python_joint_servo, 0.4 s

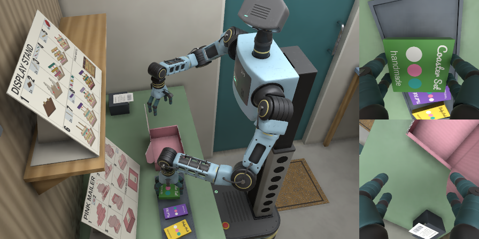R joints 28 38 -33 108 49 -106 0, 455 -213 996, 0 1 -100, 78 63 0, 95, tips 19 -55 131, 19 56 131, -19 56 131, -19 -56 131. L joints 20 23 -33 89 29 -94 19, 469 203 869, 0 0 -100, -99 17 0, 88, tips 18 51 132, 19 -53 132, -19 -52 131, -19 52 132. Torso joints 843. Base. Camera 515 973 2068, -9 -70 -70, -99 15 -2
right.servo_j([0.492, 0.670, -0.580, 1.878, 0.856, -1.858, 0.002])
right.gripper.move(0.095)
right.move_thumb(0.019, -0.055, 0.131)
right.move_index(0.019, 0.056, 0.131)
right.move_middle(-0.019, 0.056, 0.131)
right.move_ring(-0.019, -0.056, 0.131)
left.servo_j([0.356, 0.404, -0.568, 1.546, 0.511, -1.633, 0.340])
left.gripper.move(0.088)
left.move_thumb(0.018, 0.051, 0.132)
left.move_index(0.019, -0.053, 0.132)
left.move_middle(-0.019, -0.052, 0.131)
left.move_ring(-0.019, 0.052, 0.132)
torso.move(0.843)
base.move(0.000, 0.000, 0.000)

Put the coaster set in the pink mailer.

right.servo_j([0.493, 0.670, -0.580, 1.877, 0.856, -1.857, 0.001])
right.gripper.move(0.096)
right.move_thumb(0.019, -0.056, 0.131)
right.move_middle(-0.019, 0.057, 0.131)
left.servo_j([0.369, 0.415, -0.554, 1.605, 0.530, -1.702, 0.354])
left.gripper.move(0.074)
left.move_thumb(0.018, 0.042, 0.133)
left.move_index(0.019, -0.041, 0.133)
left.move_middle(-0.019, -0.034, 0.132)
left.move_ring(-0.019, 0.037, 0.132)
